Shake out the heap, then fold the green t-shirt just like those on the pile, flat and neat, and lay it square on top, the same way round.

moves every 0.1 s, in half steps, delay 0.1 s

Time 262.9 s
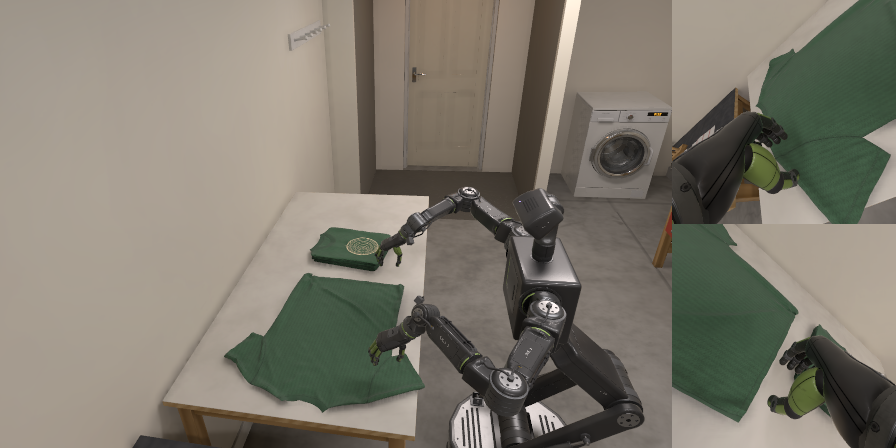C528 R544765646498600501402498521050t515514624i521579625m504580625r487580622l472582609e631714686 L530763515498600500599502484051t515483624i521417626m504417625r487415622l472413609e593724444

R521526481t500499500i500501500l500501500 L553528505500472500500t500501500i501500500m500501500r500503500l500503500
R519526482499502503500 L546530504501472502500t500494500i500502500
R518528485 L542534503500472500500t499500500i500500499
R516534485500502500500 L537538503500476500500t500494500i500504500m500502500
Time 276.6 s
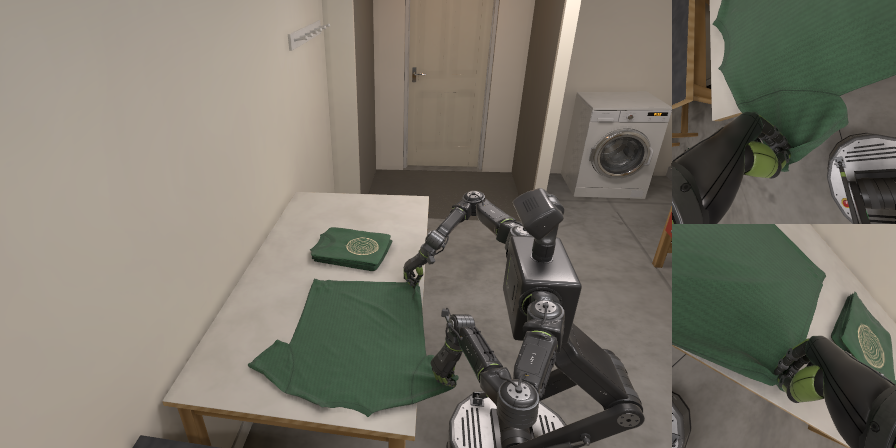C528 R571786638517599497403517518000t515549620i524557625m503557625r487553622l472554609e639721690 L579785514542591508589458517000t515451621i519441626m504443625r488448622l473447609e599729439

L506500500501500497500
hold
L502498499
hold
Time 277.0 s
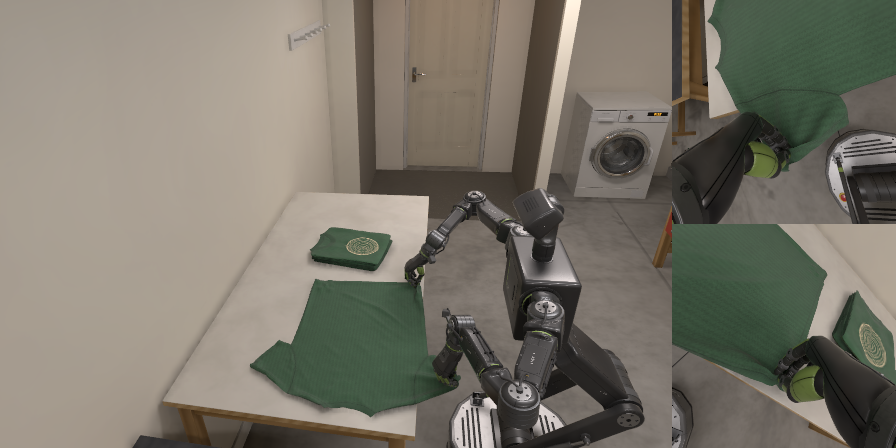C528 R572786638518598497403518518000t515549620i524557625m503557625r487553622l472554609e640721690 L580785514543590508588456517000t515451621i519441626m504443625r488448622l473447609e600729439

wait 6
R502494499 L500488500
R500490500 L496478501499502503500
R498486501 L492466501500504504500
R498484501 L488456502500504504500
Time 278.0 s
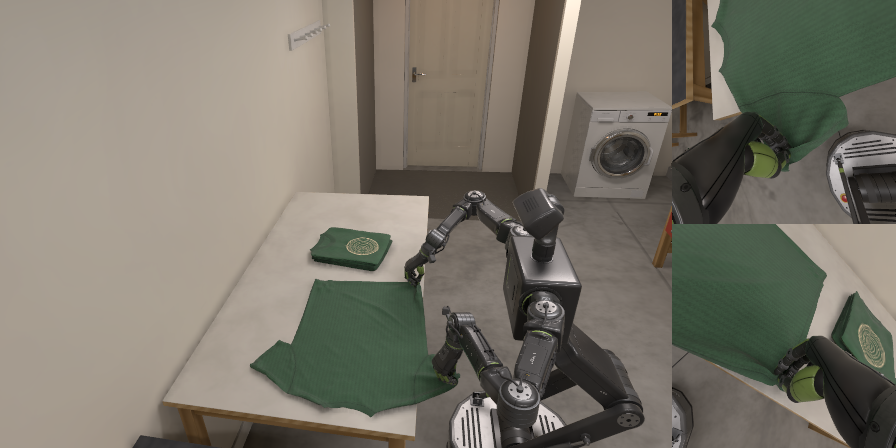C528 R572785638518598497403518518000t515549620i524557625m503557625r487553622l472554609e640721690 L579782514542590508589457516000t515451621i519441626m504443625r488448622l473447609e600728439

R496480501 L482448503498504507500
R494478502 L478444504498504507500
R494480500 L474444506498506507500
R492480501501500502500 L472446506498508507500e485474512
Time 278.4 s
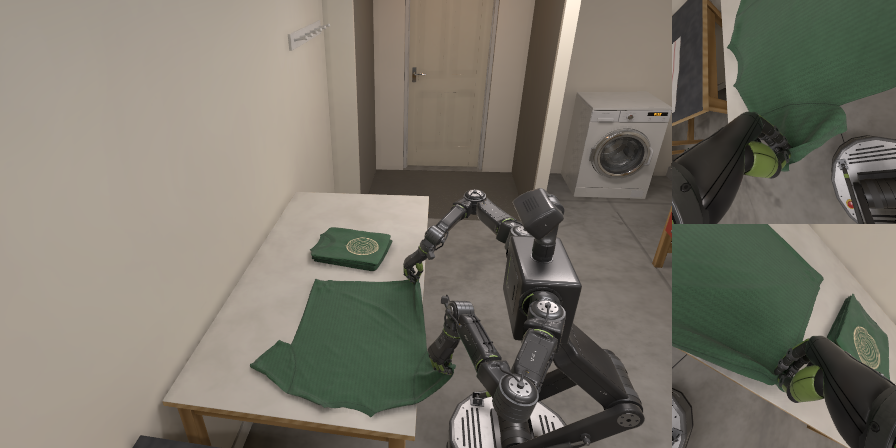C528 R570781638518598497403518518000t515549620i524557625m503557625r487553622l472554609e640720690 L575771515538592506591461514000t515451621i519441626m504443625r488448622l473447609e598725440

R490480502501500504500e499486498 L470446505499508509500e485476510
R490480502500500504500 L466446507500510511500e487480511
R488480502500500504500 L461450509500512511500e485482512
R486480503501500504500 L457452510500512511500e484486513
